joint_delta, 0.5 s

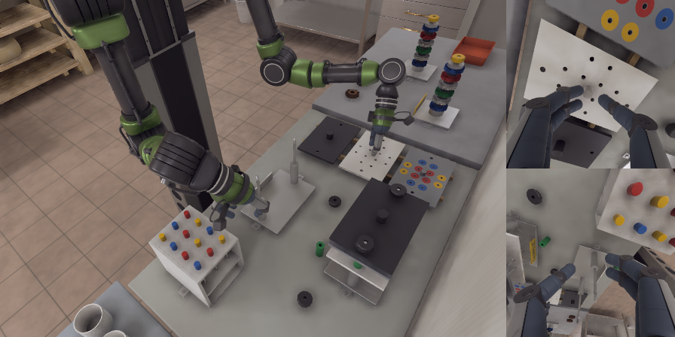R joints 18 -3 130 38 -98 157, 430 -231 217, -7 25 -97, -90 -44 -4, 43, tips 0 -31 145, 12 29 146, -12 29 146. L joints 17 9 91 40 -95 100, 528 283 67, 0 0 -100, 37 -93 0, 21, tips 0 20 146, 12 -19 147, -12 -19 147. Torso joints 670. Base. Camera 750 -504 800, -48 48 -73, 77 64 -9

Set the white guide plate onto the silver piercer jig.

R500500500500500500501t500500500i500500500m500500500 L501498458499534470501t500500499i500499500m500499500 B500500500
